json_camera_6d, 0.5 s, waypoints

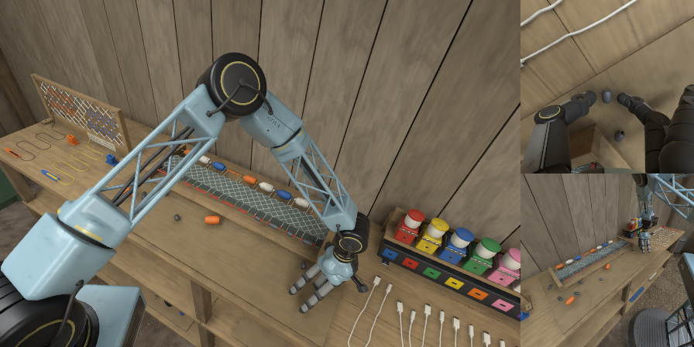R 225 359 904, -4 75 66, -89 27 -36, 35, tips 0 -31 176, 30 125 157, 0 28 178, -30 125 157. Base. Camera 878, 7 -76 -65
{"arm": {"position": [0.225, 0.359, 0.904], "rotation": [0.446, 0.604, -0.660, -0.894, 0.265, -0.362], "gripper": 0.035, "thumb": [0.000, -0.031, 0.176], "index": [0.030, 0.125, 0.157], "middle": [0.000, 0.028, 0.178], "ring": [-0.030, 0.125, 0.157]}, "base": [0.000, 0.000, 0.000]}

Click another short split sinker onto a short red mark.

{"arm": {"position": [0.225, 0.362, 0.907], "rotation": [0.447, 0.604, -0.660, -0.894, 0.267, -0.360], "gripper": 0.001, "thumb": [0.000, -0.017, 0.174], "index": [0.030, 0.122, 0.160], "middle": [0.000, 0.010, 0.175], "ring": [-0.030, 0.120, 0.162]}, "base": [0.000, 0.000, 0.000]}
